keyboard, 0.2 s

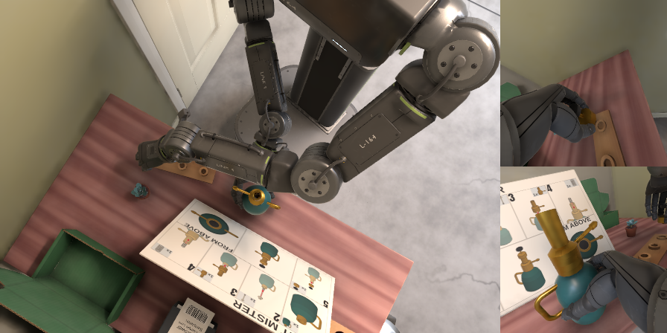R 14 1064 88, 24 54 -81, -96 0 -29, 68, tips 15 -4 105, 19 76 106, 5 78 106, -9 77 102, -24 76 92. L -235 1036 199, 0 100 -1, 100 1 5, 24, tips 13 -24 104, 18 -61 105, 3 -61 105, -10 -55 102, -23 -57 92. Base. Camera 1106, 0 99 16, 100 0 0

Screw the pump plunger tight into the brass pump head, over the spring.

R> x15 L> d38 r22 s17 q2 x15 thumb -1 3 2 index 0 -2 1 middle 0 -1 0
